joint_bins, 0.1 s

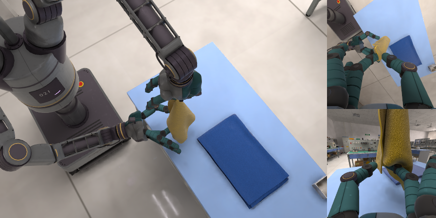R joints 12 104 30 86 -80 -53 67, 625 451 954, 34 93 16, 94 -35 1, 27, tips 0 -29 232, 37 161 210, 0 26 234, -37 164 207. L joints 9 27 -4 82 156 -74 56, 662 469 1244, -12 7 -99, 50 87 0, 0, tips 0 15 232, 37 -125 232, 0 -13 236, -37 -124 232. Torso joints 213. Camera 1093 176 2396, -34 17 -93, 54 84 -5

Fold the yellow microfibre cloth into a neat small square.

128 128 128 128 128 128 128 27 128 132 128 128 127 130 128 124 128 128 128 128 128 128 128 128 128 128 128 0 128 128 128 128 128 128 128 128 128 128 128 128 128
